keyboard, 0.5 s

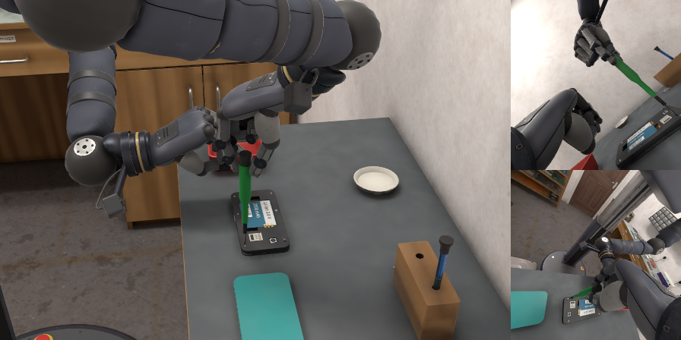R -12 465 710, -3 100 8, -93 -5 37, 1, tips 17 37 124, 18 61 125, 7 45 63, -10 43 56, -22 42 51. L -18 528 823, 85 49 20, -51 86 5, 0, tips 21 -44 81, 17 -48 124, 6 -44 74, -10 -40 66, -23 -38 60. Base. Camera 1489, 0 56 83, 100 1 0

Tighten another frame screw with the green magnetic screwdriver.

R> a1 r1 k1 l1 x1
